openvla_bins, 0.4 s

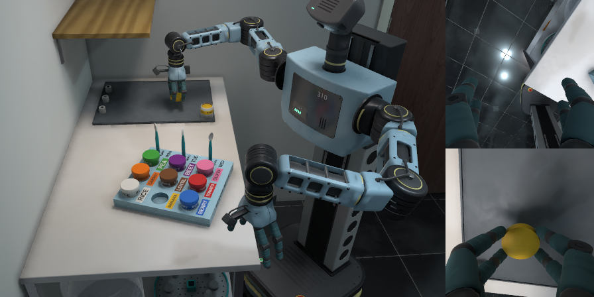R -183 -214 1659, -4 81 58, -28 -57 77, 39, tips 19 -26 131, 19 29 130, -19 29 131, -19 -26 131. L 73 213 956, -2 81 58, -59 -48 65, 112, tips 19 66 131, 19 -66 131, -19 -66 131, -19 66 131. Base. Camera 1676, 2 -81 -58

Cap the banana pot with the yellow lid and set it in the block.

188 135 95 129 123 125 56 128 128 128 128 128 128 128 128 128 128 128 128 128 128 128 128 128 128 255 128 128 128 128 128 128 128 128 128 128 128 128 128 128 128
